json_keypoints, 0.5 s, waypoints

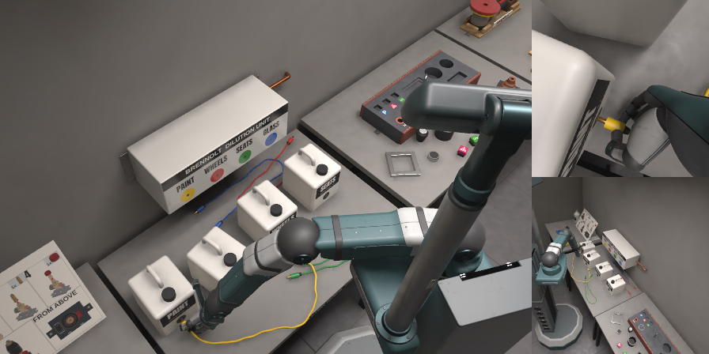R 196 637 40, -2 84 -54, 15 -53 -83, 3, tips 19 34 106, 19 59 108, 6 45 63. Base. Camera -374 544 1469, 59 -15 -79, -25 -97 0
{"arm": {"points": [198.6, 535.9, 104.5, 194.5, 643.1, 49.5, 197.9, 630.8, 30.2], "thumb": [19.1, 33.7, 106.0], "index": [18.8, 58.6, 107.8], "middle": [6.4, 45.0, 62.7]}, "base": [0.0, 0.0, 0.000]}

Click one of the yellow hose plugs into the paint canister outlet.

{"arm": {"points": [193.5, 533.5, 105.3, 188.7, 639.8, 48.9, 191.7, 629.2, 32.2], "thumb": [21.1, 43.7, 101.0], "index": [20.8, 47.6, 101.8], "middle": [6.4, 45.0, 61.7]}, "base": [-0.1, 0.0, 0.000]}
